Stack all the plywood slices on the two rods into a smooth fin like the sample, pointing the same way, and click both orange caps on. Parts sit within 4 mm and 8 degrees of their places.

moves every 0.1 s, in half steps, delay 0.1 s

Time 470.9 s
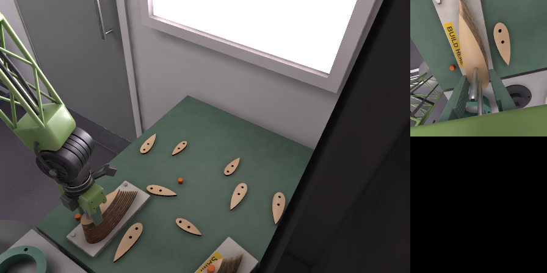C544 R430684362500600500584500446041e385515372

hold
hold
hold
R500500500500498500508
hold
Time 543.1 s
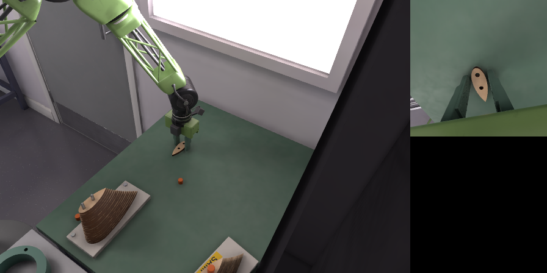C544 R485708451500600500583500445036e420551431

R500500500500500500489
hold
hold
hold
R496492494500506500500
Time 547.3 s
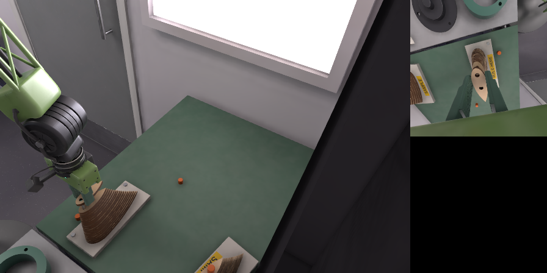C544 R430664362500600500416500554026e368505376

R500514500
R502516501
R500518500
R498518499
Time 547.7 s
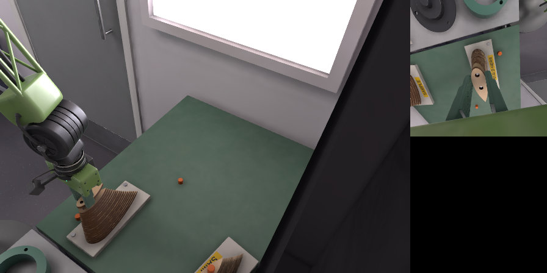C544 R430667362500600500416500554026e370506375

R500516500
R500512500
hold
hold
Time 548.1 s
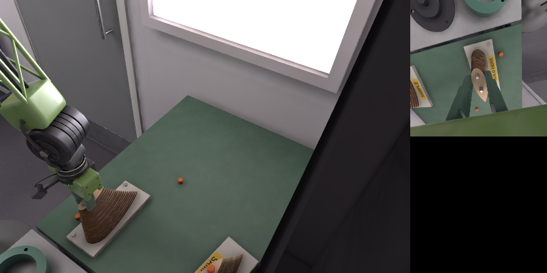C544 R430670362500600500416500554026e373507374

hold
R500500500500502500507
hold
hold
hold
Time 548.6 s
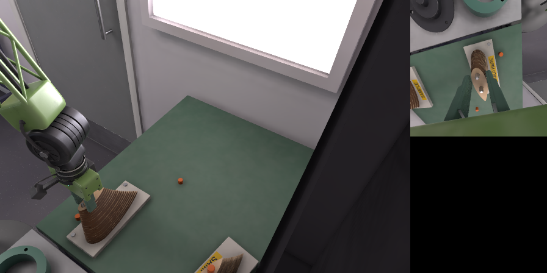C544 R430670362500600500416500554033e373507374

R499488502500496500500
R497468503500492500500
R482458513500480500500
R460464527500464500500
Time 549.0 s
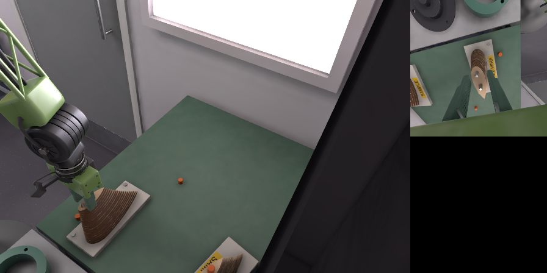C544 R430667363500600500414500552033e370506375

R447488538500450500500
R449524538500444500500
R460554532500440500500
R468566522500440500500
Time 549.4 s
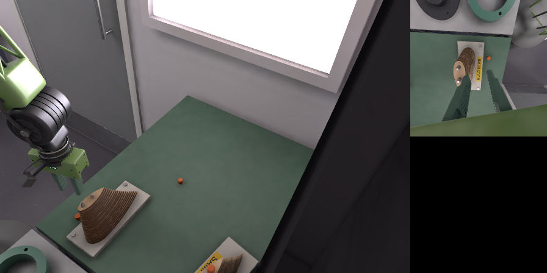C544 R420665370500600500402500521033e363502380

R475566516500440500500
R482570513500440500500
R488574510500442500500
R491578507500442500500
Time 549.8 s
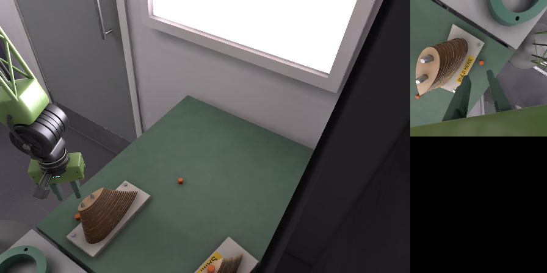C544 R415679374501600500403500476033e375508380

R492576505499448502500
R495566502500458500500
R497554501500468500500
R500542500500478500500
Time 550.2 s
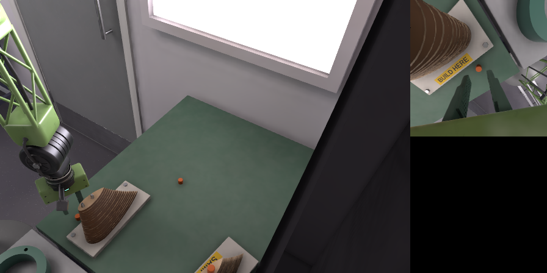C544 R413695375500600500419500441033e391518378

R500528500500488500500
hold
R500502500500498500500
hold
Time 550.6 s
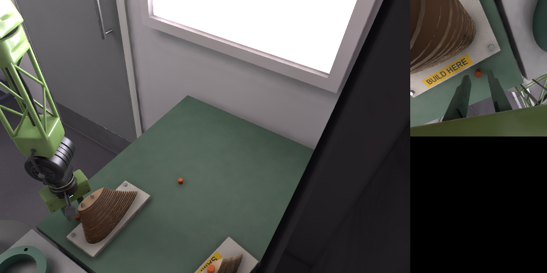C544 R413702375500600500426500433033e398524377

R500500500
R500506500500500500494
R502520501
R502528501
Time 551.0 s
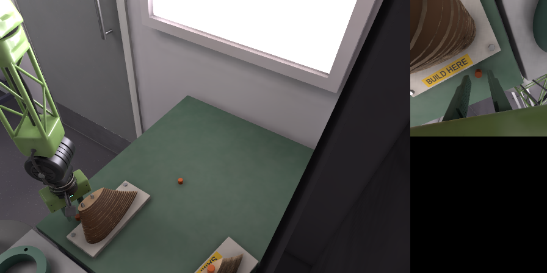C544 R413702375500600500426500432031e399524377

R500524500
R500516500
R500514500
R500508500
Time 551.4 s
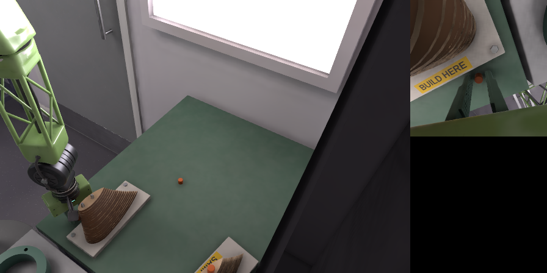C544 R413707375500600500426500432027e404529376

hold
hold
hold
R500500500500500500481
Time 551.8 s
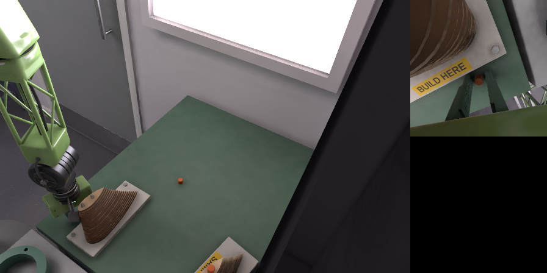C544 R413708375500600500426500432027e405529376

hold
hold
hold
R500496500500502500500
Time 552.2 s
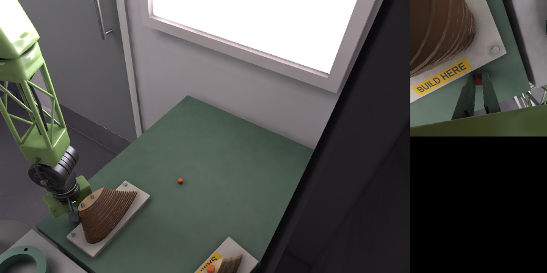C544 R413708375500600500426500432015e405529376

R500478500500508500500
R500454500500516500500
R500430500500530500500
R503414499500544500500
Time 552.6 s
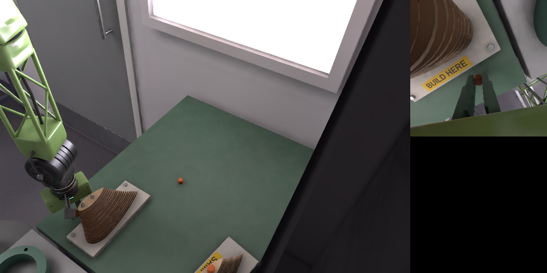C544 R413701375500600500421500439015e400525377

R505406498500554500500
R508406497500558500500
R510410495500560500500
R513414494500562500500
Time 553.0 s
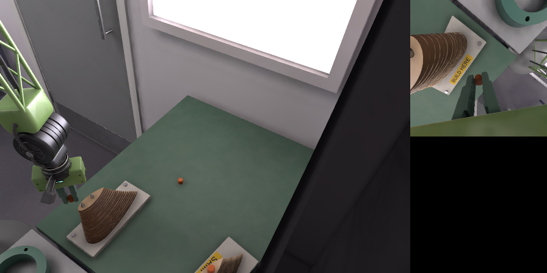C544 R415681374501600500403501475015e379510379

R520416493500562500500
R528420489502560501500
R543432482502558501500
R556450476500554500500
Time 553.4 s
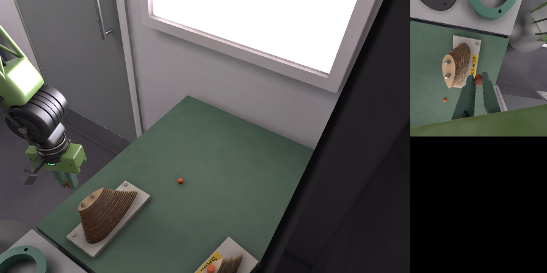C544 R419663372501600500402500521015e362501381

R560482478499544502500
R553510480500534500500
R541528483498524499500
R523526490498516499500
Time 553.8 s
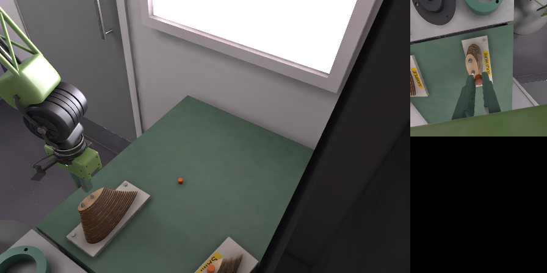C544 R431661368500600500413500549015e364503379

R510516495
R503506499501502498500
hold
hold
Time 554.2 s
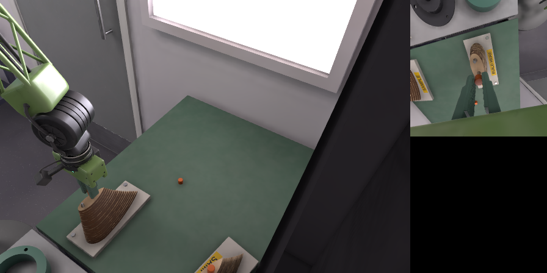C544 R433664367500600500416500554015e369505378

hold
R500504500
R501510498
R501512498
R500512500
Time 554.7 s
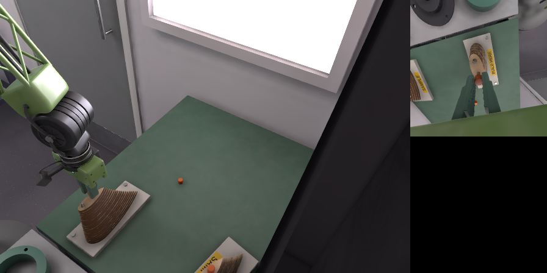C544 R433665367500600500416500554015e370505378

R500510500
R500512500
R500512500
R500510500
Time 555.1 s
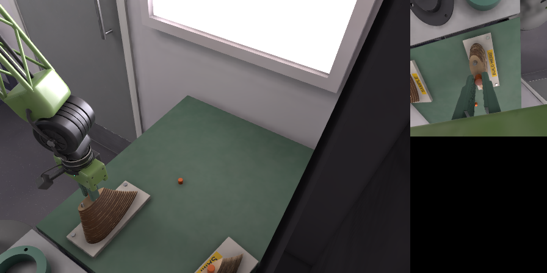C544 R433667366500600500416500554015e372506377

R500508500
R500512500
hold
R500514500
hold
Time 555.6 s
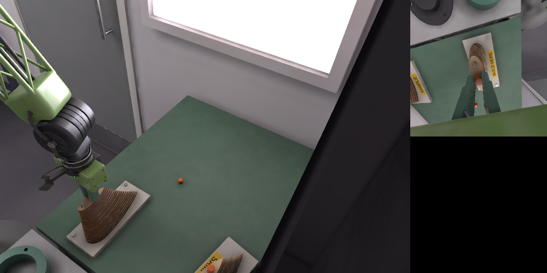C544 R433668367501600500416501554015e373507377

hold
R500506500
R500498500
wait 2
R500498500500500500514
R500498500500500500513
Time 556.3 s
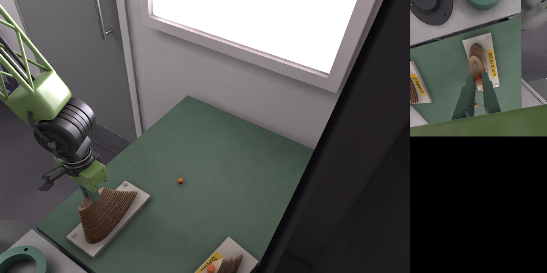C544 R433668367500600500416500554015e372507377

hold
hold
R502496501
R506480507
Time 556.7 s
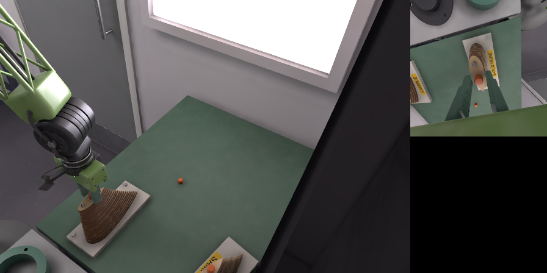C544 R433668367500600500416500554028e372507377

R516468515
R540480535
R567502554
R580522565
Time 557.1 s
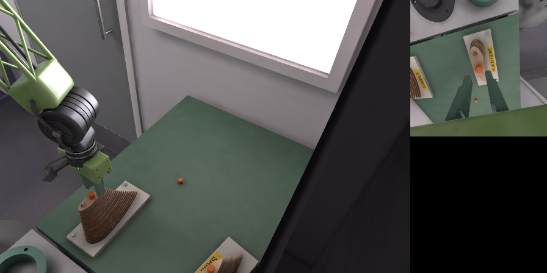C544 R437663370501600500416501554028e371506380

R578530566
R578538566
R578542566
R576546563
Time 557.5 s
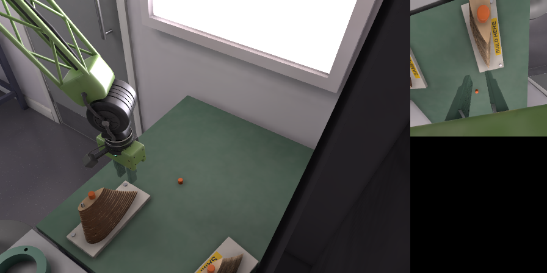C544 R454669384500600500416500554028e385514387

R575550561
R571556559
R568560558
R563564554
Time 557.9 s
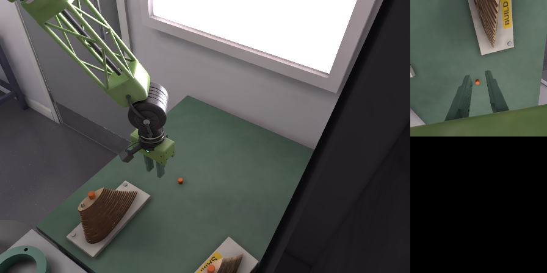C544 R470680397500600500416500554028e400525395

R559566548
R546562537
R533556525
R518548513
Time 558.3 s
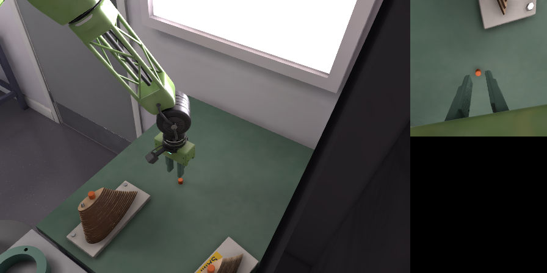C544 R483693408500600500416500554028e414537402

R510538508
R503520503
R500506500500500500500
hold
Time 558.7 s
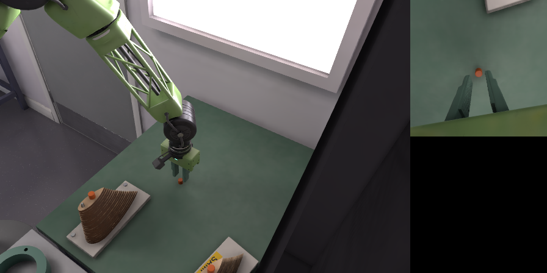C544 R485701410500600500416500554028e419543404

R500500500
R500502500
R500514500
R498526499
R498528499
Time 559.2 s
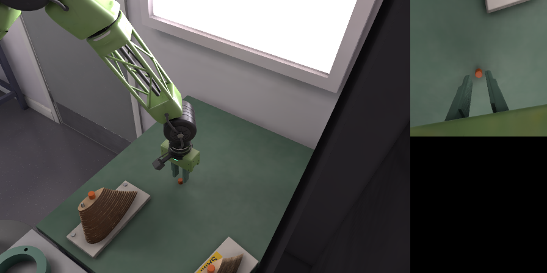C544 R485702410500600500416500554028e420544404

R499522497
R501516498
R502512501
hold
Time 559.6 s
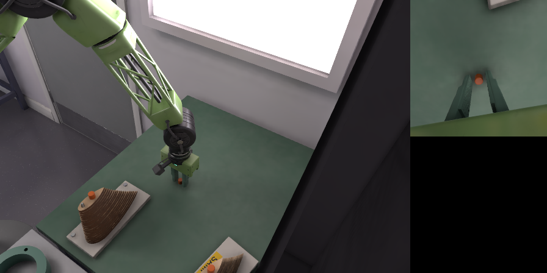C544 R485708409500600500416500554028e423547404

hold
hold
R498500499500500500480
hold
R500500500
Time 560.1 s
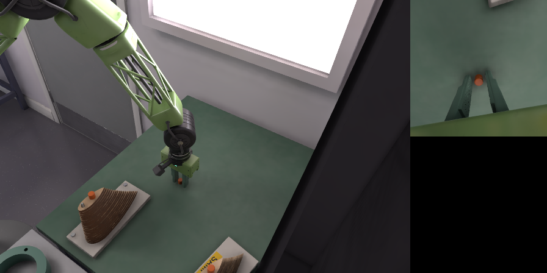C544 R485708410500600500416500554025e423548404

hold
hold
hold
R498488499
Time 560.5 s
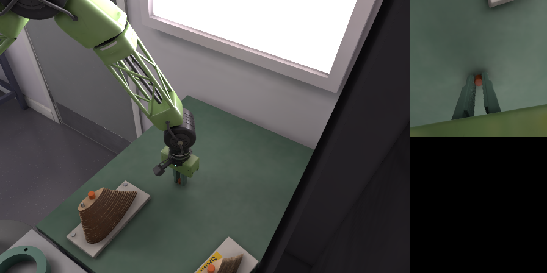C544 R485708410500600500416500554015e423548404

R495464496
R484440485
R470424471
R456420459
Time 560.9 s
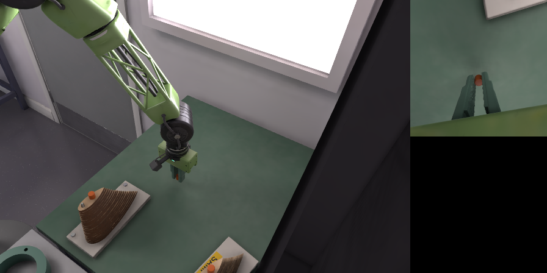C544 R483699408500600500416500554015e419542403

R445422453
R442428450
R438430444
R434434443
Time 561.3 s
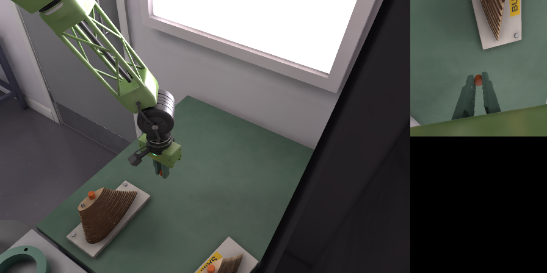C544 R471683397501600500416501554015e404528396

R432440442
R433444440
R432446438
R428448436
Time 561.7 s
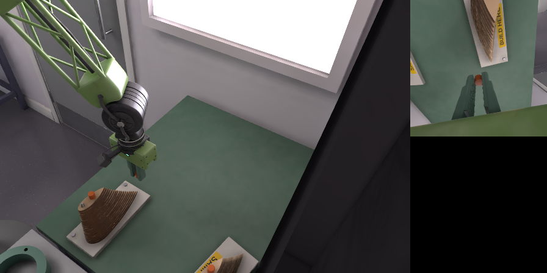C544 R457670385501600500416500554015e389516388

R426454435
R426462435
R428470436
R435482441
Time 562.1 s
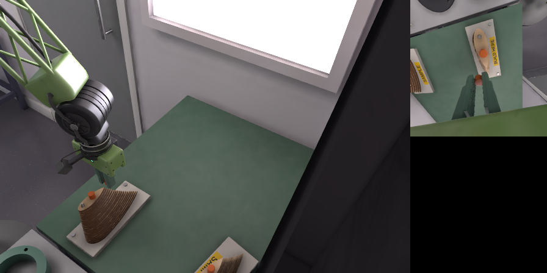C544 R441661371501600500416500554015e373507381

R443498448
R459516463
R476528478
R490526492
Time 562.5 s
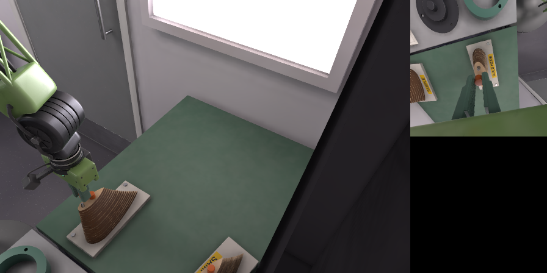C544 R430661361500600500416500554015e365503376

R497512497
hold
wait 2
R500502500
R500508500
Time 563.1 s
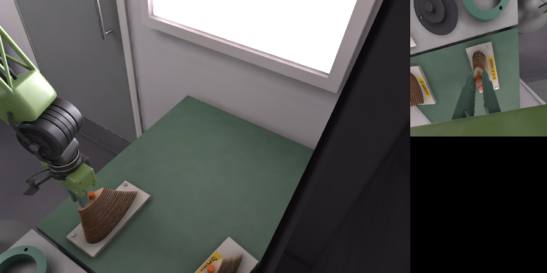C544 R429664360500600500416500554015e367504375

R500512500
R500512500
R500510500
R500512500
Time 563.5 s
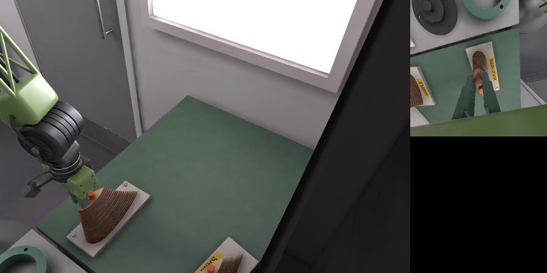C544 R429666360500600500416500554015e369505374

R500512500
R500512500
R500510500
R500510500
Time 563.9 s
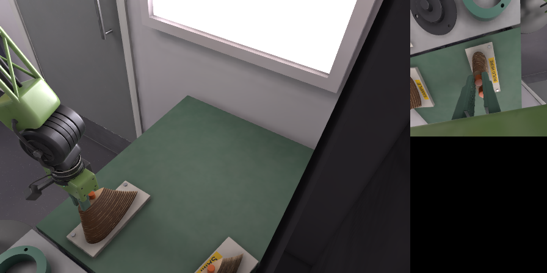C544 R429668360500600500416500554015e370506374

R502512501
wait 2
R502506501
R502500501
R502498501
hold
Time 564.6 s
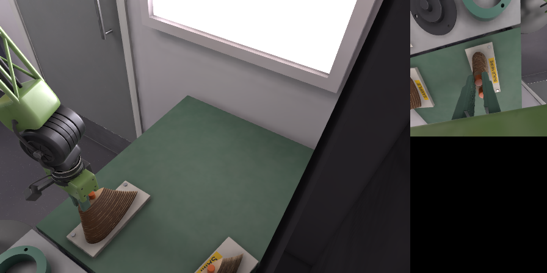C544 R429668360500600500416500554015e371506374

hold
R500500500
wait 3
R500500500500500500525
hold
hold
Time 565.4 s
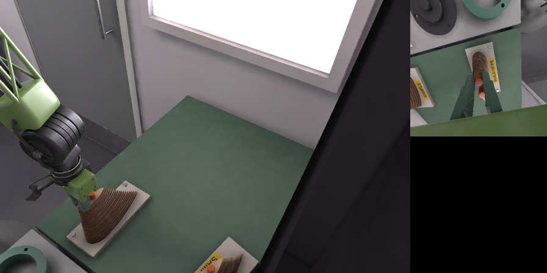C544 R429668360500600500416500554023e370506374

hold
hold
hold
R500494500
R502478501
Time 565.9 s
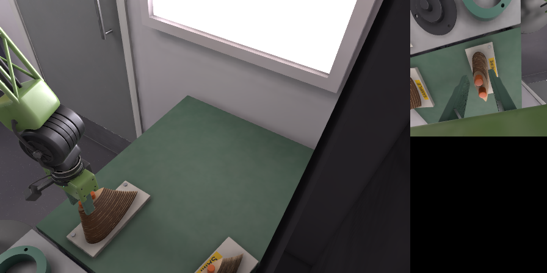C544 R429668360500600500416500554040e370506374

R501460503
R499440502
R500424500
R500412500
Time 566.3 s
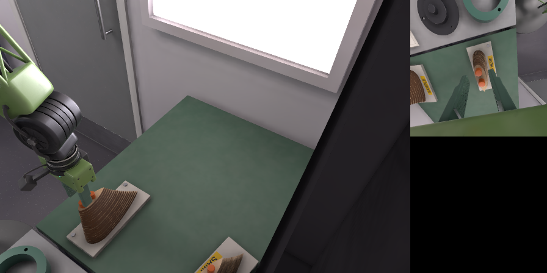C544 R429658360500600500416500554040e364503375

R500416500
R500432500
R500456500
R500480500
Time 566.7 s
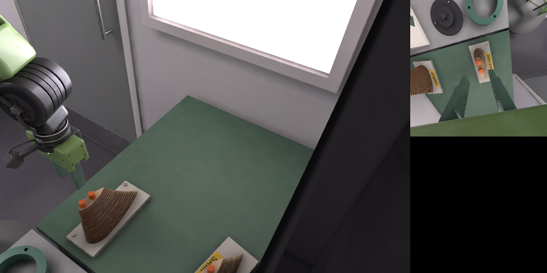C544 R429642360500600500416500554040e350497378

hold
hold
hold
hold
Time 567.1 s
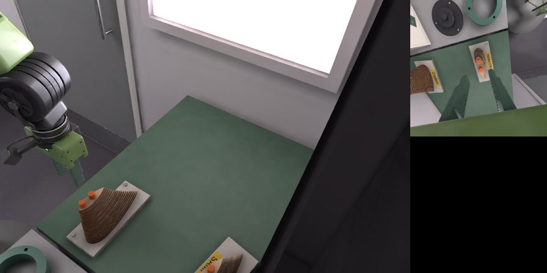C544 R429641360500600500416500554040e349496379

hold
hold
hold
hold
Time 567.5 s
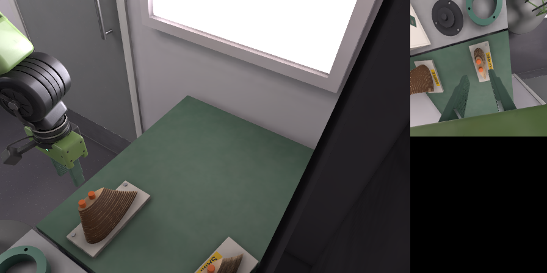C544 R429641360500600500416500554040e349496379

done
